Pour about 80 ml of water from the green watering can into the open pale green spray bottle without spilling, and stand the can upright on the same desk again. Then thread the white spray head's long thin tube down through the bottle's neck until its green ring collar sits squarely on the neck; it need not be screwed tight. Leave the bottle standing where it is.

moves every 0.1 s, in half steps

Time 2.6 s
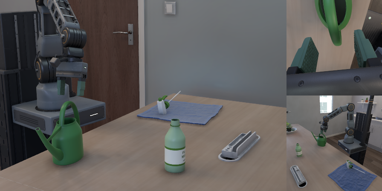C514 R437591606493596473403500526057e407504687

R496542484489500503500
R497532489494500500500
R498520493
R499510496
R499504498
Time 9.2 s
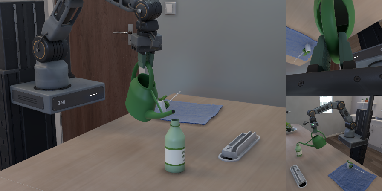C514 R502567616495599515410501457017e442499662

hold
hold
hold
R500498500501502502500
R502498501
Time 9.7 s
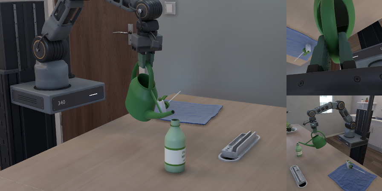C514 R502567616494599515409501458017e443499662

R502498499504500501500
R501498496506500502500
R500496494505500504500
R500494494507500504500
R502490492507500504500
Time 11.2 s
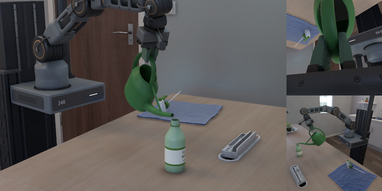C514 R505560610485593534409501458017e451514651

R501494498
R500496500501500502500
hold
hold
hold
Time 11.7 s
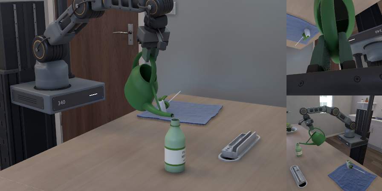C514 R505559609484592535409501458017e452515650

hold
hold
hold
hold
hold
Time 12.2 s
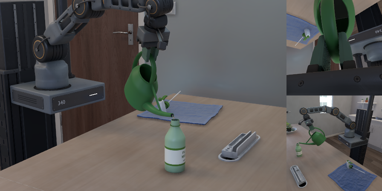C514 R505559609484592535409501458017e452515650

hold
hold
hold
hold
hold
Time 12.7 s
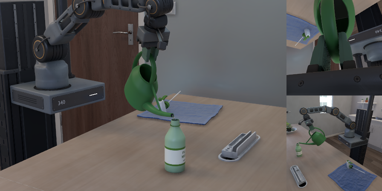C514 R505559609484592535409501458017e452515650

hold
hold
hold
hold
hold
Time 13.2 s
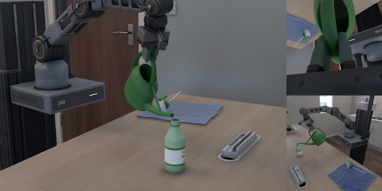C514 R505559609484592535409501458017e452515650

hold
hold
hold
hold
hold
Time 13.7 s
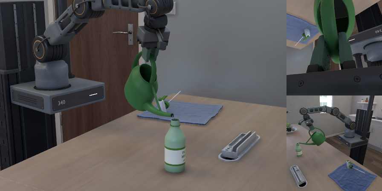C514 R505559609484592535409501458017e452515650

hold
hold
hold
hold
hold
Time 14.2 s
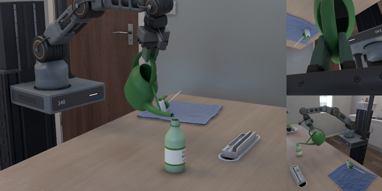C514 R505559609484592535409501458017e452515650

hold
hold
hold
hold
hold
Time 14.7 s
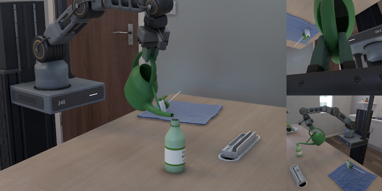C514 R505559609484592535409501458017e452515650

hold
hold
hold
hold
hold
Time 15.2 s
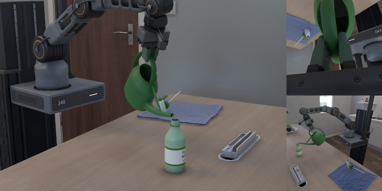C514 R505559609484592535409501458017e452515650

hold
hold
hold
hold
hold
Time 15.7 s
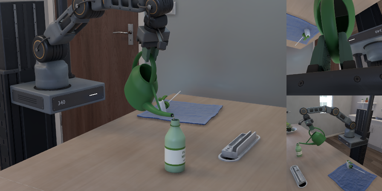C514 R505559609484592535409501458017e452515650

hold
hold
hold
hold
hold
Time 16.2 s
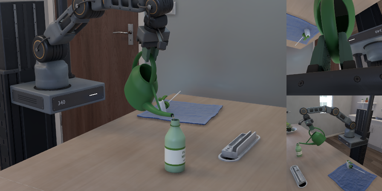C514 R505559609484592535409501458017e452515650

hold
hold
hold
R499500502500500500500
R497504503499500498500
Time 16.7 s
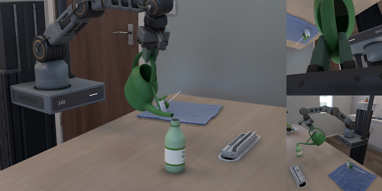C514 R505559609485593534409501458017e452515650

R495508509495500496500
R494510513492500498500
R494512515491500495500
R492516514489500495500
R490514514489500495500
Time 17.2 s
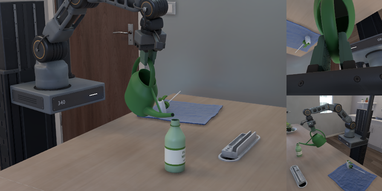C514 R504564613489596525409501458017e447506656

R492510514489500495500
R494508513487500494500
R494508513487500494500
R494508515488500492500
R492508514486500492500
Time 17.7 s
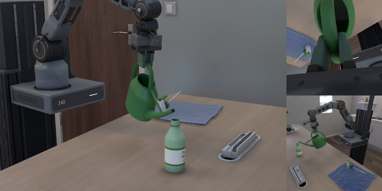C514 R502567617496599511409501458017e442498663

R486508515482502491500
R478510513480504490500
R457514505481510493500
R435518494481518493500
R418520481485526494500
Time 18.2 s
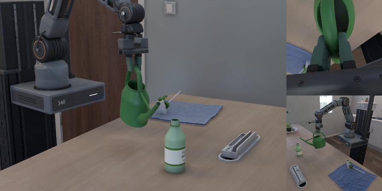C514 R493571618504600493406501465017e431489672

R409520475488530497500
R406520472488530499500
R404520473488530499500
R404520473489530501500
R404520471489530501500
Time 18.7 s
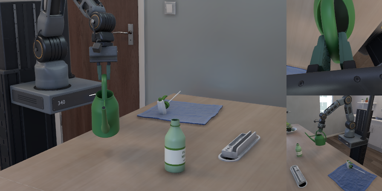C514 R464578611501598479400500496017e419485676

R404520471487530501500
R402522471487530503500
R404528471489530503500
R412536473489528501500
R438552483493520502500
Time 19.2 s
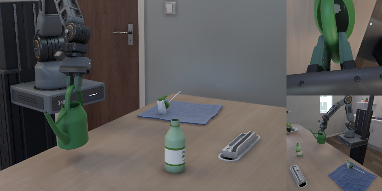C514 R439587604493595469403501523017e413484677

R469566491497510503500
R491560495
R496542499
R498522501
R500512500498500499527
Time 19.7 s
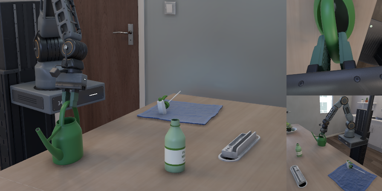C514 R436599603491594468403500526017e417487667

hold
hold
hold
hold
hold
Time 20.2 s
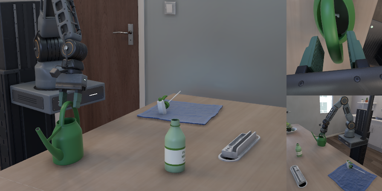C514 R436600603492594468403500526044e417487667

hold
hold
hold
hold
R501490504
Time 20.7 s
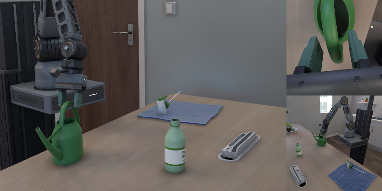C514 R436600603492594468403500526044e417487667

R504476509
R505452518
R510438530
R527454551505502497500
R547480571508502494500
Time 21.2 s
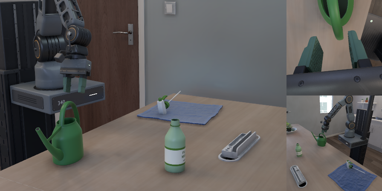C514 R441588613493595469404501526044e413483679

R560502583510500493500
R566516591512500493500
R571524595514498494500
R574526600514498494500
R573524603516498496500
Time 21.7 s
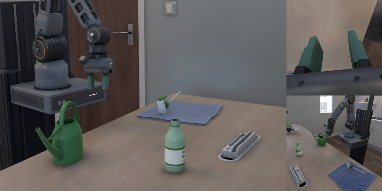C514 R460592638499598480403504526044e415482684

R575524604516496496500
R577526604513498497500
R577526604513498497500
R576526606513500497500
R575526604513502499500
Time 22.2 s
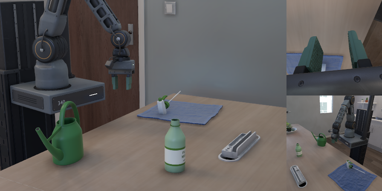C514 R481599666500600491403502525044e427485686

R576526606513504499500
R577524604511506497500
R577524604511510497500
R576526606511512497500
R575526604511514497500
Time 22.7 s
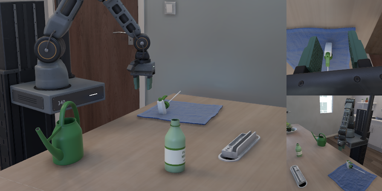C514 R503605694501600501406501533044e444492693

R575524604514516496500
R577524604514516494500
R577526604514518496500
R571524597514518496500
R561520586512518495500
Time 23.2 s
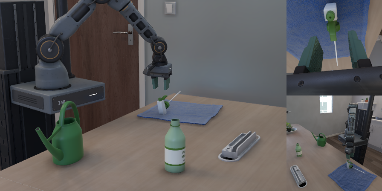C514 R523611721506599512412500547044e458503703

R545516562510514494500
R529510539507508496500
R516506517
R505502504502502501500
hold
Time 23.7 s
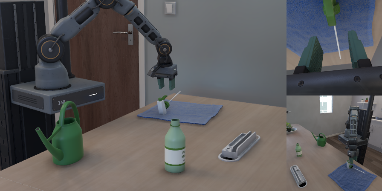C514 R529613729509598516415499552044e462509707

R500500500
R500502500
R501508498
R499514496
R498528493498502499500
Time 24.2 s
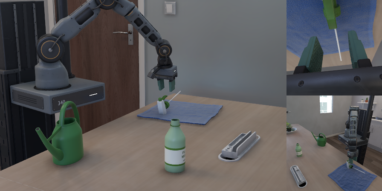C514 R529615728509598516415499553044e463509707

R496542493
R496552493498502499500
R497554495498502499500
R500550500
R501542502
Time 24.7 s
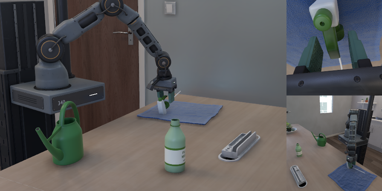C514 R528629727509599514416500554044e468516708

R501534502
R501526502
R501516502
R501510502
hold
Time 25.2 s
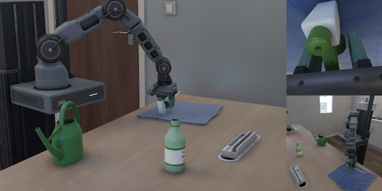C514 R529635728509599514416500554044e470521709

hold
hold
R500498500500500500493
hold
hold
